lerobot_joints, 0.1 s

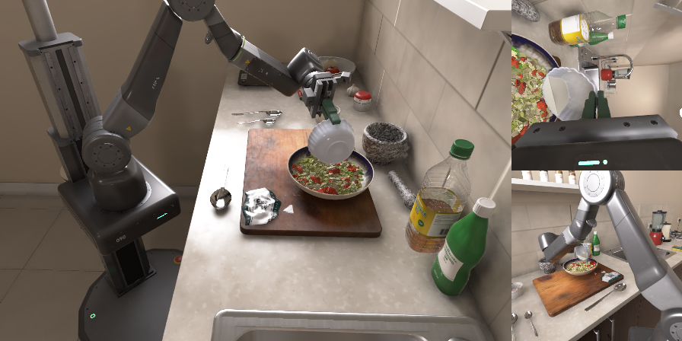R joints -66 43 82 -75 86 37, 489 399 1130, 84 -48 -25, 21 -14 97, 3. Torso joints 458. Camera 903 -249 1556, -58 54 -61, 68 73 0
{"j1.pos": -66.2, "j2.pos": 43.2, "j3.pos": 82.2, "j4.pos": -74.5, "j5.pos": 86.3, "j6.pos": 37.0, "grip.pos": 3, "t1.pos": 458.1}

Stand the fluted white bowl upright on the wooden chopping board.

{"j1.pos": -66.2, "j2.pos": 43.2, "j3.pos": 82.2, "j4.pos": -74.6, "j5.pos": 86.3, "j6.pos": 37.0, "grip.pos": 0, "t1.pos": 458.2}
